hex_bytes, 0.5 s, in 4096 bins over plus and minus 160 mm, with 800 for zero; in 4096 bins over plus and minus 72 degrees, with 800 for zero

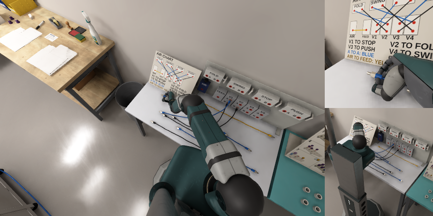R 12 991 596, -61 71 34, 48 0 87, 2, tips 17 34 106, 19 57 108, 7 45 63. Base. Camera 1846, 0 90 44, 100 0 0

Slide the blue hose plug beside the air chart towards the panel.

6997E97007C9827838FFF8007CE8267FD83082780080D7F8800800800
